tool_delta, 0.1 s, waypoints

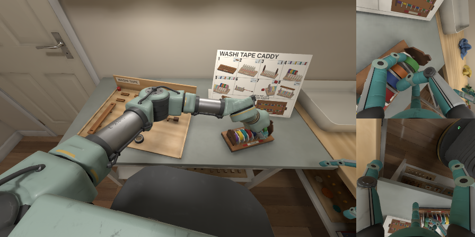R 513 446 101, 0 100 0, -98 0 20, 142, tips 0 -82 147, 71 41 147, -71 41 147. L 374 475 358, 72 66 21, 63 -75 18, 44, tips 0 -29 102, 27 -15 148, -26 -14 147. Base. Head 12 50. Camera 548, 0 76 65, 100 0 0

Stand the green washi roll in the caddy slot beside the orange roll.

R500500500500500500500 L500496501496500500486t500500501i494501499m505501499 B500500500 E503500
